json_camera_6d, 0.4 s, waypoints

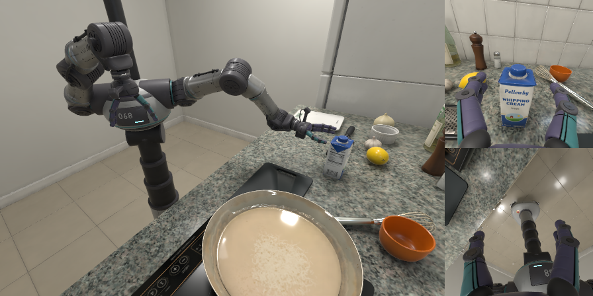R -213 -69 511, 5 85 53, -99 12 -10, 83, tips 0 -50 96, 8 49 97, -8 49 97. L 330 -39 663, 77 36 -52, -63 44 -64, 79, tips 0 46 96, 8 -45 97, -8 -45 97. Camera 463, -5 -85 -53
{"right": {"position": [-0.213, -0.069, 0.511], "rotation": [0.143, 0.519, -0.843, -0.989, 0.116, -0.096], "gripper": 0.083, "thumb": [0.000, -0.050, 0.096], "index": [0.008, 0.049, 0.097], "middle": [-0.008, 0.049, 0.097]}, "left": {"position": [0.330, -0.039, 0.663], "rotation": [0.002, -0.826, -0.564, -0.632, 0.436, -0.640], "gripper": 0.079, "thumb": [0.000, 0.046, 0.096], "index": [0.008, -0.045, 0.097], "middle": [-0.008, -0.045, 0.097]}}

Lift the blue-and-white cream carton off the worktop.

{"right": {"position": [-0.213, -0.069, 0.511], "rotation": [0.143, 0.519, -0.843, -0.989, 0.116, -0.096], "gripper": 0.083, "thumb": [0.000, -0.050, 0.096], "index": [0.008, 0.049, 0.097], "middle": [-0.008, 0.049, 0.097]}, "left": {"position": [0.360, -0.002, 0.659], "rotation": [0.002, -0.825, -0.565, -0.646, 0.430, -0.631], "gripper": 0.068, "thumb": [0.000, 0.040, 0.096], "index": [0.008, -0.039, 0.097], "middle": [-0.008, -0.039, 0.097]}}
